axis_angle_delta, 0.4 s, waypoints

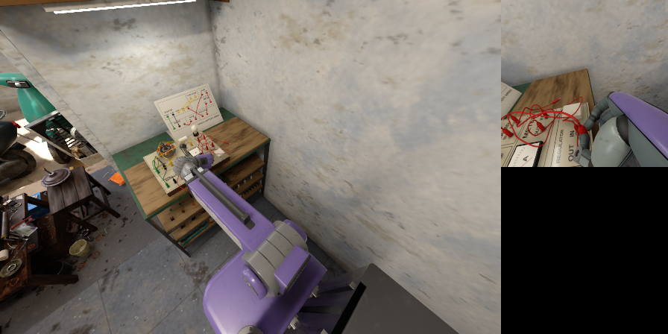R 661 -117 1000, 73 -16 -66, -34 -93 -15, 0, tips 17 38 103, 19 58 104, 7 32 69, -8 28 64, -17 31 56. Base. Head -42 50. Camera 13 119 1673, 48 -43 -76, -67 -74 0

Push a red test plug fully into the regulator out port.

position: -0.1 0.2 -4.4; rotation: 0.63 0.74 0.24 0.5; thumb: 0.1 1.3 -0.9; index: 0.2 -1.0 -0.6; middle: 0.0 0.0 0.0; ring: 0.0 0.0 -0.1; little: 0.1 0.0 0.1
